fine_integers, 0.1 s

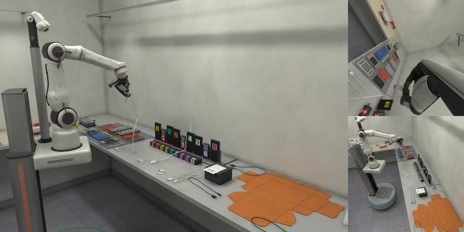R 487 329 1199, 51 24 -83, -30 95 9, 0, tips 24 56 155, 26 74 157, 10 64 90, -14 61 79, -31 60 72. Base. Camera 106 -1652 1538, 34 91 -24, 94 -35 -1
48653,32871,119903,-3532,25352,2376,0,2410,5615,15525,2642,7420,15724,957,6381,8979,-1404,6065,7950,-3139,5960,7217,0,0,0

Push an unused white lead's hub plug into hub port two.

52179,33815,114421,-2896,24793,2424,0,2518,6606,15020,2782,6522,15217,953,6384,8971,-1422,6093,7932,-3088,5960,7204,5,-14,0
